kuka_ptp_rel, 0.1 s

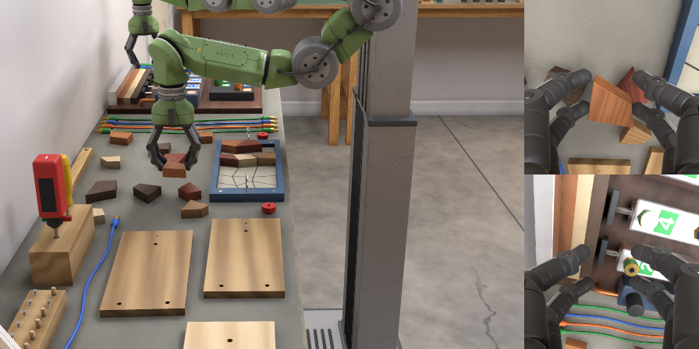R joints 34 24 49 26 137 123 -91, 535 -508 129, 0 0 -100, -97 -25 0, 38, tips 19 -27 147, 18 27 146, -18 27 146, -18 -27 146. L joints -3 -51 83 69 43 -125 49, 379 181 76, 1 1 -100, -100 -3 -1, 38, tips 19 27 147, 18 -27 147, -18 -30 147, -18 29 147. Torso joints 801. Base. Camera 203 1651 679, -1 -92 -40, -100 1 0

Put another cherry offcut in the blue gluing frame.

R: PTP_REL {A1 -0.04, A2 0.34, A3 -0.37, A4 -0.14, A5 0.09, A6 -0.19, A7 0.14}
R: GRIP(38.2)
L: PTP_REL {A1 -1.00, A2 -5.13, A3 -0.08, A4 4.32, A5 -0.94, A6 1.23, A7 1.68}
L: GRIP(38.9)
L: SET_middle({middle_x 0.0, middle_y 1.1, middle_z 0.0})
